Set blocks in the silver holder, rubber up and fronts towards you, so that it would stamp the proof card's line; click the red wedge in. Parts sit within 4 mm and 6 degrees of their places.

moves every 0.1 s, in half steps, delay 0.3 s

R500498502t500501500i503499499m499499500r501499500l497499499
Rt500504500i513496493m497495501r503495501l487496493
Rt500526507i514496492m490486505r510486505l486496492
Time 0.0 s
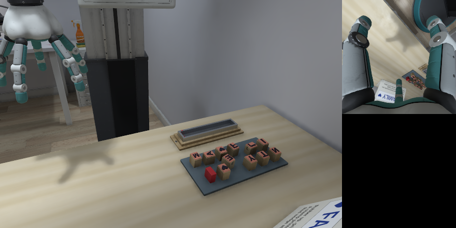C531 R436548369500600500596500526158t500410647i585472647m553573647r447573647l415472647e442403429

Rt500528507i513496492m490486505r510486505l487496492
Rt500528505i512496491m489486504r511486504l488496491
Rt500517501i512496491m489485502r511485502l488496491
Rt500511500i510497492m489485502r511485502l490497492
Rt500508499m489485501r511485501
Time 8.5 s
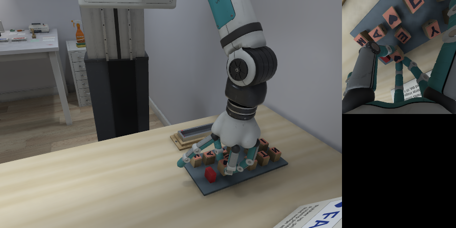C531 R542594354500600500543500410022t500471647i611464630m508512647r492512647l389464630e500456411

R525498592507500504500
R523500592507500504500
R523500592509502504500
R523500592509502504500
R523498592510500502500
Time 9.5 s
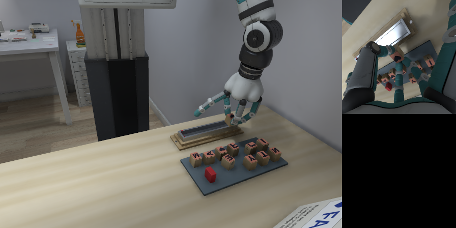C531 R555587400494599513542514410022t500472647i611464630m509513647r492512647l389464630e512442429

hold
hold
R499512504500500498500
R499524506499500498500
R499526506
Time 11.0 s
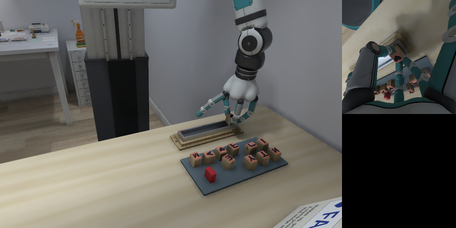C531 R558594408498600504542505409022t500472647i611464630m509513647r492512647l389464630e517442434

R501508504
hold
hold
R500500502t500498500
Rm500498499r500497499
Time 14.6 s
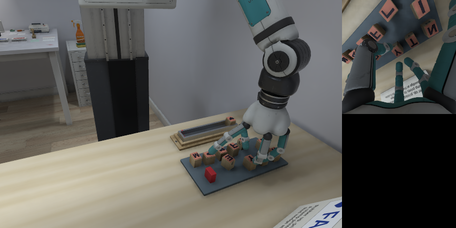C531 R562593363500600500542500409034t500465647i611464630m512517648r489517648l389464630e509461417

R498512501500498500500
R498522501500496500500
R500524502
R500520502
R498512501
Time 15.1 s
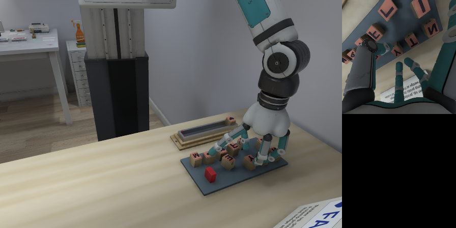C531 R562594363500600500542500409034t500465647i611464630m512517647r489517648l389464630e509462417

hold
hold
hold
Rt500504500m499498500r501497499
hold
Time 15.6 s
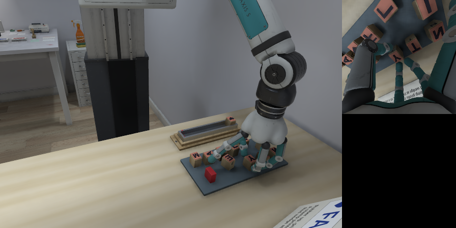C531 R562599363500600500543500410034t500465647i611464630m512517647r489517648l389464630e510467417

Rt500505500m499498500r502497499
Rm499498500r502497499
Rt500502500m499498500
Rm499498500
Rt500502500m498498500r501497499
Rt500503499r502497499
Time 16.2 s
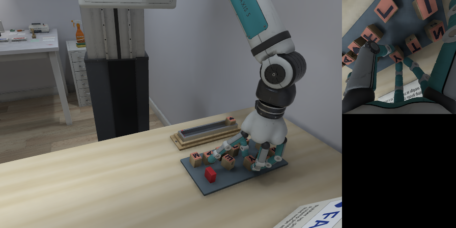C531 R562599363500600500543500410027t500470647i611464630m511515647r491513647l389464630e510467417

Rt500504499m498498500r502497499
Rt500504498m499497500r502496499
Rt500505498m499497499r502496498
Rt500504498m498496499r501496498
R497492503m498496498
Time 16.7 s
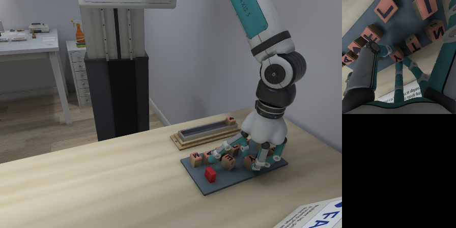C531 R562599363500600500543500410024t500471647i611464630m509513647r492512647l389464630e510467417

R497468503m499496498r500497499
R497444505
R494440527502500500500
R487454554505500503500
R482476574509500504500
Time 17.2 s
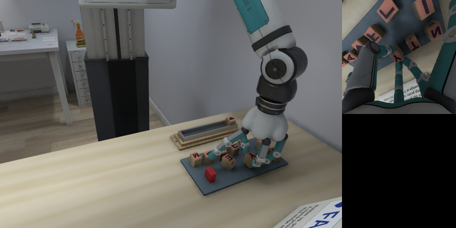C531 R562594363500600500543500410022t500471647i611464630m508512647r491512647l389464630e509464417

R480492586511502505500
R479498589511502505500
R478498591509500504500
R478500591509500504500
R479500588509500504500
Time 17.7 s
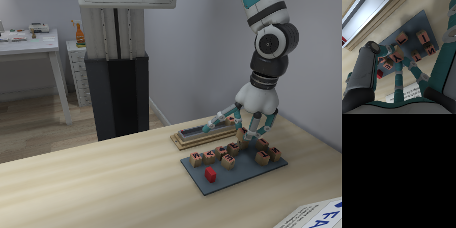C531 R558587381497600506543507410023t500471647i611464630m508512647r491512647l389464630e510449422

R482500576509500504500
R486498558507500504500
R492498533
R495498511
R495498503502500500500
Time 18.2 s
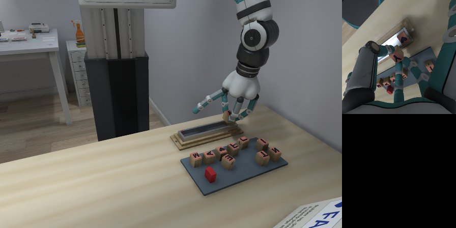C531 R554587402493599513542515411023t500471647i611464630m508512647r491512647l389464630e512441430

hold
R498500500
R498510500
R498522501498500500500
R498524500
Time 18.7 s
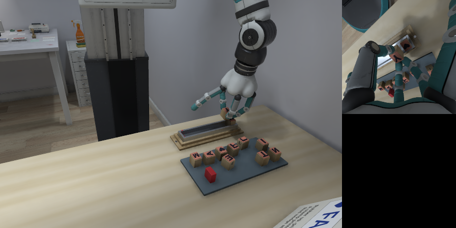C531 R553587406492599515542517411023t500471647i611464630m508512647r491512647l389464630e513440431

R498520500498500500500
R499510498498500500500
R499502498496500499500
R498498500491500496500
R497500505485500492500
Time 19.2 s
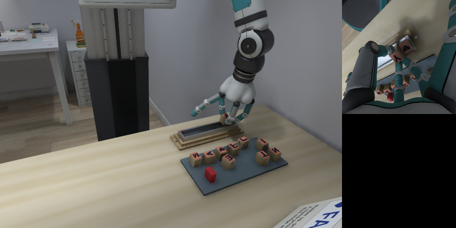C531 R553593406492599514542516411023t500471647i611464630m508512647r491512647l389464630e514444430

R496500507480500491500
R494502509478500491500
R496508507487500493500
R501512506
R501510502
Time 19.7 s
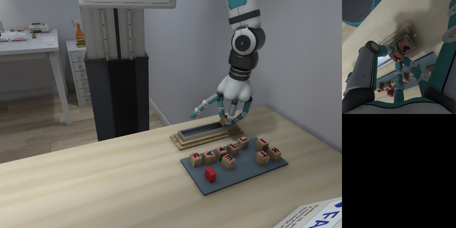C531 R553594406497600502543503410023t500471647i611464630m508512647r491512647l389464630e515441432

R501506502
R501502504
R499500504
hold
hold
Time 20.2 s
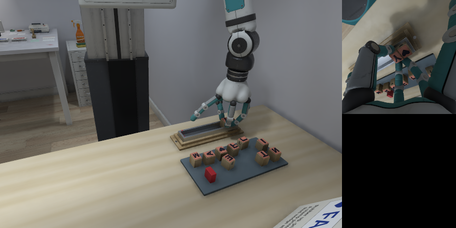C531 R553597407499600498543499410022t500471647i611464630m508512647r491512647l389464630e516442434

hold
Rt500497499m501502500r499502500
hold
Rt500497499m502502500
Rt500495500r498502500
Rt500496501m502501500
Rt500498501m503501500
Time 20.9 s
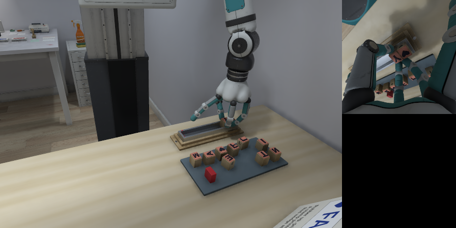C531 R553597407499600498543499410026t500469646i611464630m508513647r491513647l389464630e516442434

Rm503502501r498502501
Rm502502501r498503502
Rm500502501r497504502
Rm499503501
Rr498504502
Rm498502501
R498496500m498501500r499503501
R498476501m499499500r500502501
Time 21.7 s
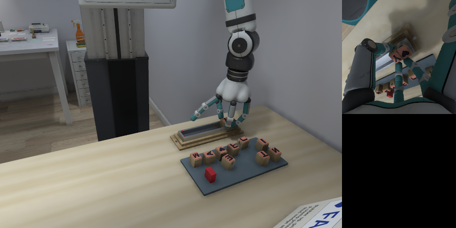C531 R553597407500600498543499410033t500465647i611464630m511515647r488515648l389464630e516442434

R498456500500496500500m501498499r501500499
R501454494500476500500m502499500r500499499
R505466487500456500500m503501500
R509482481502438500500m502501500r500500499
R509494478502428500500r500500499
R510498476500424500500
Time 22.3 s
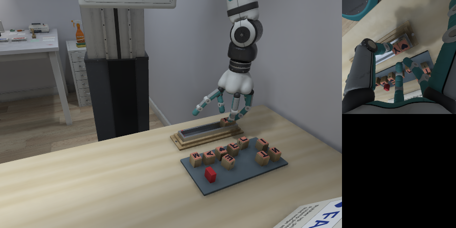C531 R554589406500600498554499416033t500465647i611464630m510515647r488517648l389464630e514437435

R510498476500424500500
R510498476500424500500
R510498476500424500500
R509498478500424500500
R511498478500424500500
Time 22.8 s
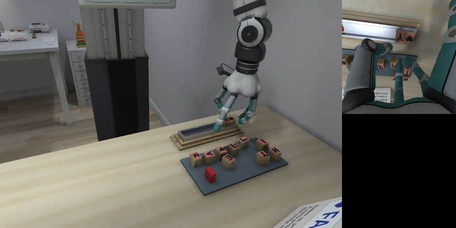C531 R557588399500600499595500469034t500465647i611464630m512516647r488516647l389464630e513438433

R511498478500424500500
R509502478500428500500
R511518470500456500500
R514530466
R511522478
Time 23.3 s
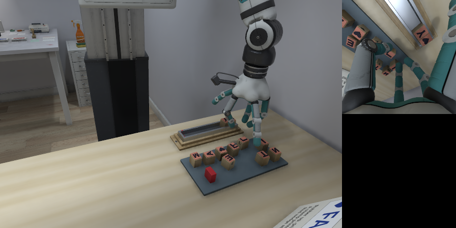C531 R561588393500600500592500539034t500465647i611464630m512516647r488516647l389464630e513442430

hold
R498496500
hold
R498500501500498500500
R500512502500496500500
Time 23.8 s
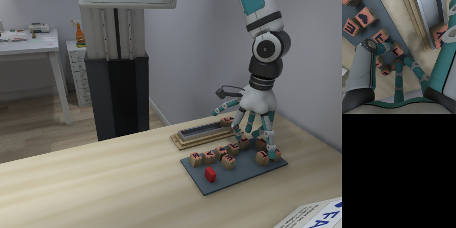C531 R563593387500600500586500551034t500465647i611464630m512516647r488516647l389464630e514450427

R499524504500494500500
R497526503
R498520501
hold
R498500501
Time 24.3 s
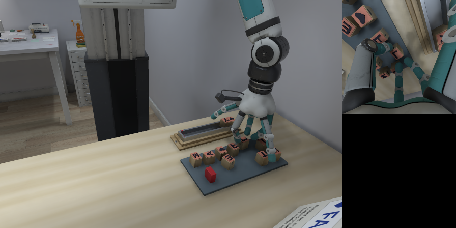C531 R563596387500600500585500553034t500465647i611464630m512516647r488516647l389464630e515452426

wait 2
Rt500504501m498498500r501498500
hold
Rt500505500
Rt500504499m499498500r502498500
Rm499498500
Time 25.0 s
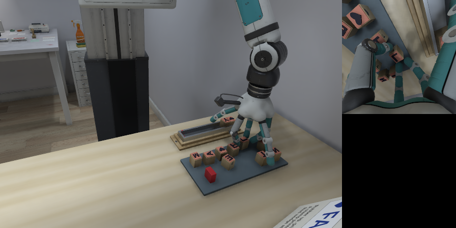C531 R563599387500600500585500553034t500465647i611464630m512516647r488516647l389464630e515454426

Rm498497500r502498500
Rr501498500
Rm498497499r501498500
Rt500502500m498496498
Rt500503499r502497499
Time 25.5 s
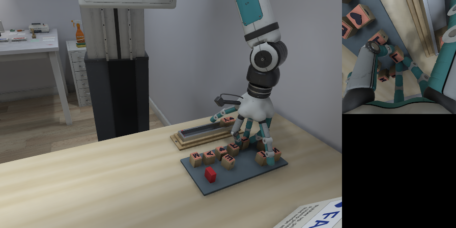C531 R563599387500600500585500553025t500471647i611464630m509513648r491513647l389464630e515454426

Rt500505499
Rt500506498
R498492501r501497499
R498466501m500498499
R498438501500502500500
R492434506500520502500
